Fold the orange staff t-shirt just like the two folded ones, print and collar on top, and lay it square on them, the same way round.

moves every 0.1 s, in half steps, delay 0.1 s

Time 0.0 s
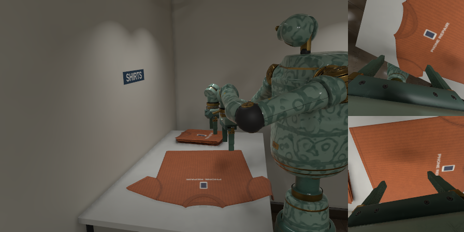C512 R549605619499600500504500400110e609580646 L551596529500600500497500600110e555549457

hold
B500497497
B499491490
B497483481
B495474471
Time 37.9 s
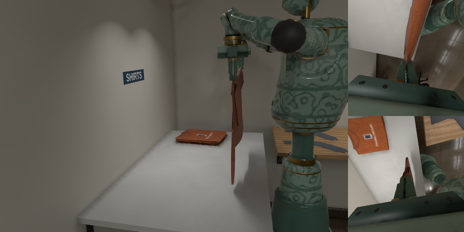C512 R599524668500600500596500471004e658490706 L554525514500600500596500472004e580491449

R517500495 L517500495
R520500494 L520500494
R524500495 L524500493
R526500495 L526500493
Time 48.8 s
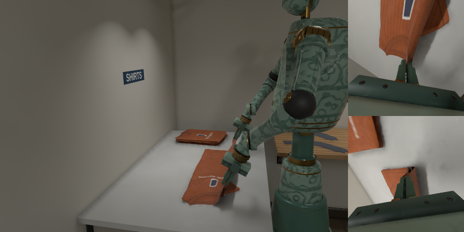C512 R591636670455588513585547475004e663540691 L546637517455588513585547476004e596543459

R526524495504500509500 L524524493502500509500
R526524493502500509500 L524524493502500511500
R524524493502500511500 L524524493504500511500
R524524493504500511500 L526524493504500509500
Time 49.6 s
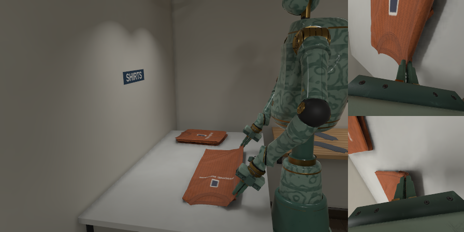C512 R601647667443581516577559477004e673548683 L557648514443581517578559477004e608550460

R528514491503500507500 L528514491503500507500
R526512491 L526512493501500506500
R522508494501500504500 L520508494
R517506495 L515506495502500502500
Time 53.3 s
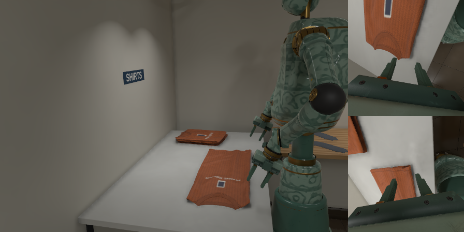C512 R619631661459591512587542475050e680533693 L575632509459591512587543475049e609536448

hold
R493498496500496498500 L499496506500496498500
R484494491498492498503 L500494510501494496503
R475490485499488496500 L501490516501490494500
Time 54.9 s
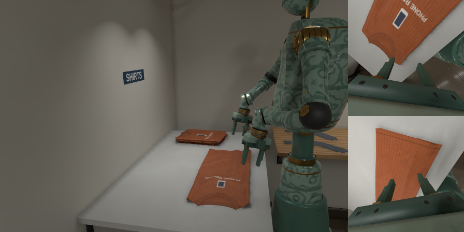C512 R586619643478597497594522525064e649541689 L576619532478598497594522525063e609554466

R449480471500476490500 L503480537500476490500
R449480471500476490500 L503478537500476492500
R449480469502476492500 L502480539502476492500
R454484466503476495500 L503486544503474495500
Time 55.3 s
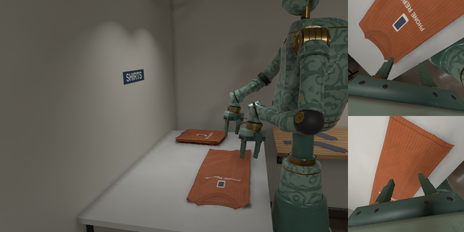C512 R575615637486599493589515542064e635542684 L576614540486599494589515542063e609561476

R459488463503474496503 L508490549503474495503
R461490461503474496500 L510490553503474496500
R462490464503474496500 L508490553502474498500
R461490461505474497500 L508490553505474497500
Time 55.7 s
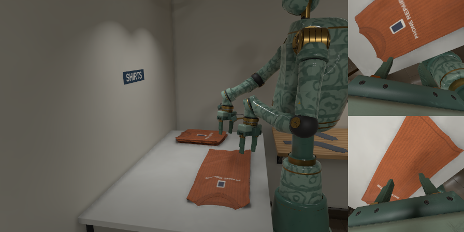C512 R565612629491599493580511559067e624542677 L578612551490599494580511559066e611567490

R459490461504474499500 L508492551505474497500
R461490461502474498500 L508492551504474499500
R461490461503474496500 L510490553502474498500
R461490461505474497500 L510490553503474496500
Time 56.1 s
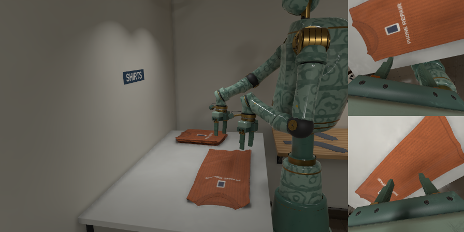C512 R557610620494600495566508575067e613542667 L579610562493600496566508574066e615571503

R461490461504476499503 L508490553505474497503
R461488461502474498500 L508490551505474497500e510502553
R461488461502474498500 L510490551505474497500
R461490463504474499500 L510490553504474499500
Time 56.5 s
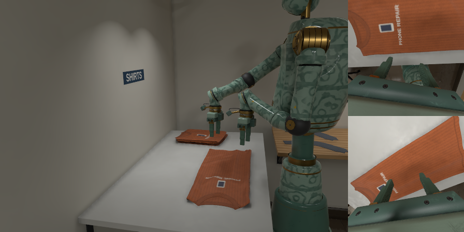C512 R548608612498600497550504587070e604539656 L581608574497600497550504586069e618571516

R462490464505474497500 L508492553504474499500
R466492467503478496500 L507492546504478499500e495496536
R471492472502482498500 L505492536502482498500e481496521
R480494480502486500500 L503494525502486498500e481496512
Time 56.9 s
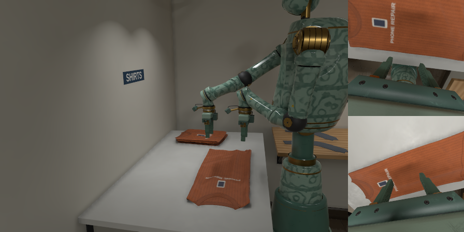C512 R540606604501600499534501594070e597536644 L583607585498600499534501594069e617570525

R486494487502490500500 L504496519502490498500e486496507
R493496494 L504498511
hold
hold
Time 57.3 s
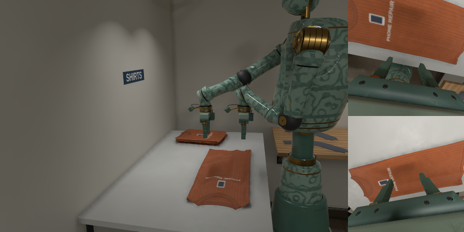C512 R537605602501600500528500596070e596535641 L583606588499600500528500596069e616570526

hold
hold
R500504500 L500502500
R500514500e502518500 L502512500e500514500
R500526498e504538501 L502526500e502528500
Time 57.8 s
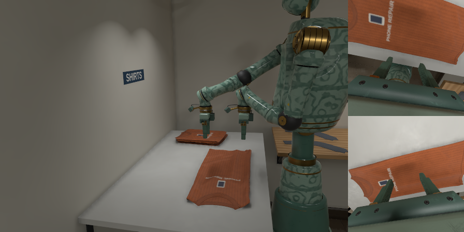C512 R537607602501600500528500596070e596537641 L583608588499600500528500596069e615571526

R500538500e504550501 L500538500e502540500
R500546500e504554499 L500546500e496542497
R502554500e505556497 L500554500e495544495
R500548498e502550498 L500548500e496542497
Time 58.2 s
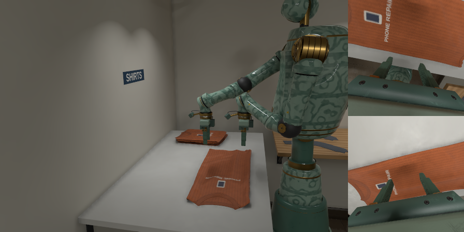C512 R537617602501600500528500596070e597548640 L583618588499600500528500596069e615580525

R500540498e500546502 L500540500e500542500
R500540500e502548502 L500540500e498542500
R500542502e502548502 L502542500e500542498
R502540500e499546504 L500540500e500542500
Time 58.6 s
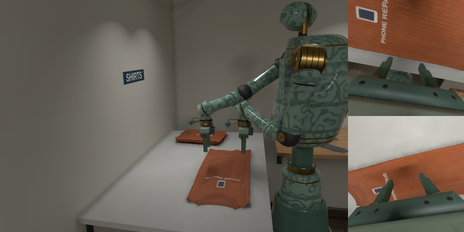C512 R537627602501600500528500596070e597559640 L583627588499600500528500596069e614589525

R502538500e499546506 L500536498e502542502
R500540498e499548504 L500540498e500542500
R500540500e499548504 L502542500e500542500
R500540500e499548504 L500540500e500542502
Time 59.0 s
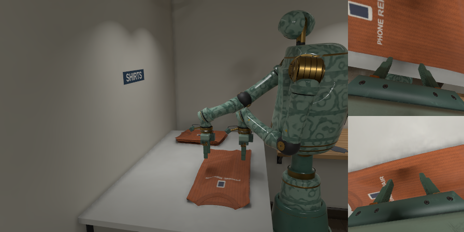C512 R537636602501600500528500596070e597569641 L583636588499600500528500596069e615599525

R500532500e498546508 L500532500e503542505
R500522498e498540510 L500522500e507538507
Re499520506
R500500500
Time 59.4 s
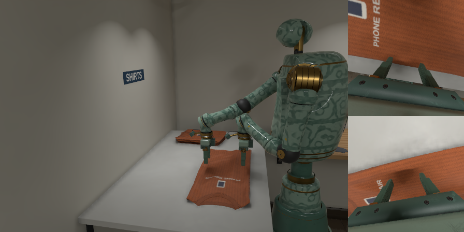C512 R537641602500600500528500596070e596577643 L583641588499600500528500596069e616606526

hold
hold
hold
R500504500 L500504500
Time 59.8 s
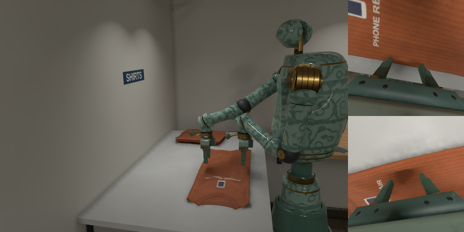C512 R537640602501600500528500596070e596577643 L583641588499600500528500596069e615606526

R500508500 L500508500
R500514500 L500514500
R500518500 L500518500
R500522500 L500522500
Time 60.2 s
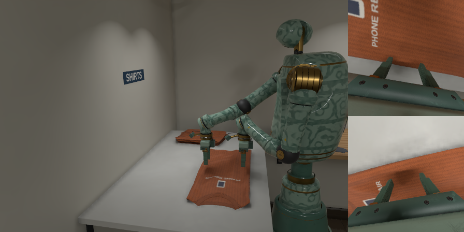C512 R537643602501600500528500596070e596577641 L583644588499600500528500596069e614606525

R500526500 L500526500
R500528500500500502500 L500528500500500498500
R500526500 L498528500
R500524502 L498524500
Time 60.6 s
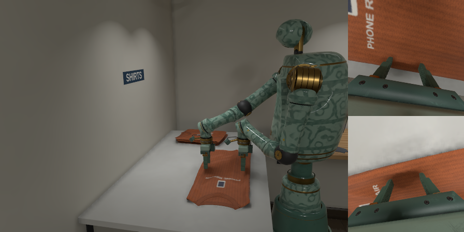C512 R537649602500600500528500596070e597579639 L583650588500600500528500596069e611606523

R500520500 L500518500
R500514500 L502514500
R500508500 L500510500
R500504500
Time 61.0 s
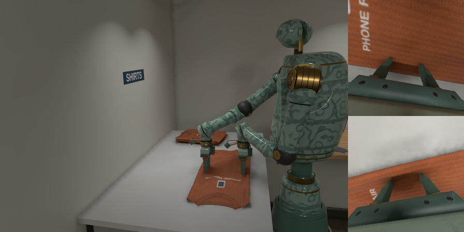C512 R536653602500600500528500596070e597579637 L583654588500600500528500596069e610606522

hold
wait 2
R500502500 L502502500
R500504500 L502504500
R500506500 L500506500
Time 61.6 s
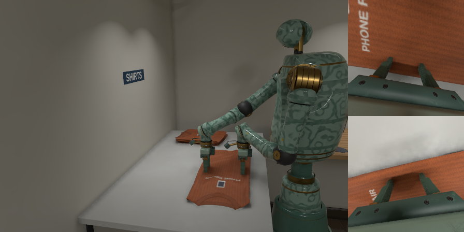C512 R536653602500600500528500596070e597579637 L583654588500600500528500596069e610606522

R500506500 L500506500
R502506500 L500506500
R502506500 L500506500
R500508500 L500506500
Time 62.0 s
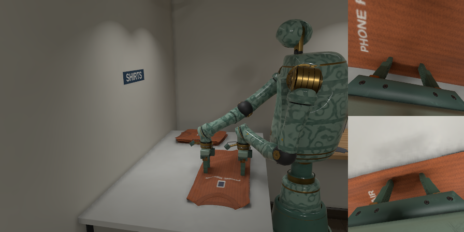C512 R536655602500600500528500596070e597579636 L583655588500600500528500596069e609606521

L500506500
L500506500
R502506500 L500506500
hold
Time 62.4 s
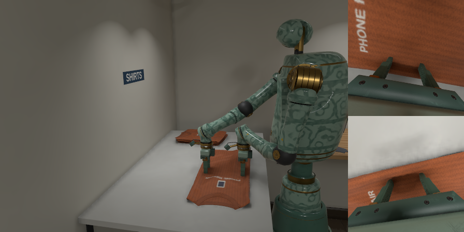C512 R536655602500600500528500596070e597579636 L583656588500600500528500596069e609606521

hold
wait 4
R500506500500500500492 L500506500500500500492
hold
L500504498
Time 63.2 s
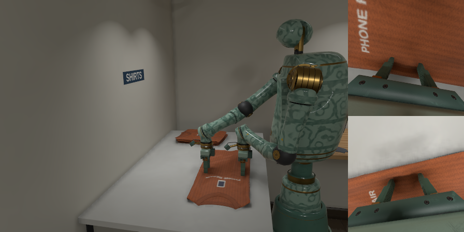C512 R536655602499600500528500596062e597579636 L583656588500600500528500596062e609606522

hold
R502506500500500498493 L500506500500500500494
hold
R502506502500500500500
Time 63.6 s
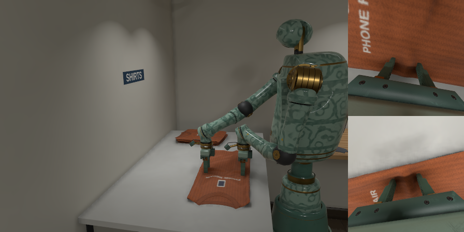C512 R536655602500600500528500596056e597579636 L583656588500600500528500596056e609606521

hold
R502506502500500500494 L500506500500500498492
hold
R502508500
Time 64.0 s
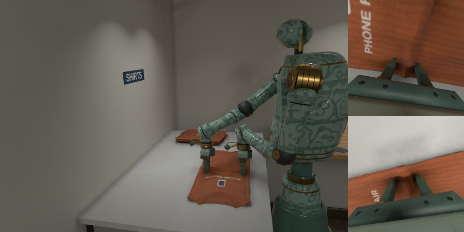C512 R536655602499600500528500596050e597579636 L583656588500600500528500596049e609606522

hold
R502506502500500498492 L500504498500500500494
L500506498
hold
hold
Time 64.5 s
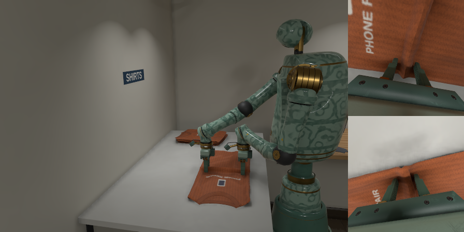C512 R536655602500600500527500596043e597579636 L583656588500600500528500596043e609606521

R502508502500500500494 L500506500500500500493
hold
R502506502
hold
R502508502500502500492 L500506498500500500492
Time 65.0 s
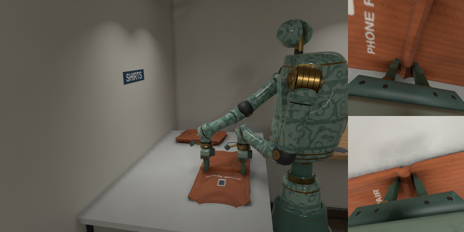C512 R536655602500600500527500596038e597579636 L583656588500600500528500596037e609606521

hold
R502506502
hold
R502508502500500500493 L500506500500500500493
